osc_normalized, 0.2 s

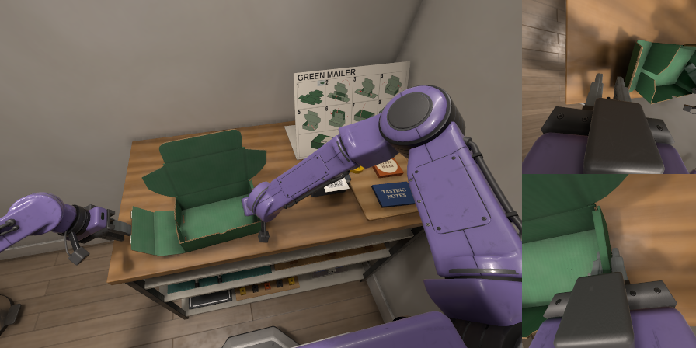R 520 -82 804, 50 4 -86, 8 -100 -1, 13. L 479 287 851, 13 -39 -91, 4 -92 40, 24. Base. Head -12 52. Camera 121 -15 1477, 60 -13 -79, -21 -98 0

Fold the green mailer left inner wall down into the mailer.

[0.000, 0.000, 0.000, 0.000, 0.000, 0.000, 0.92, 0.007, -0.153, 0.011, -0.005, 0.002, 0.010, 0.44, 0.000, 0.000, 0.000, 0.000, 0.000]
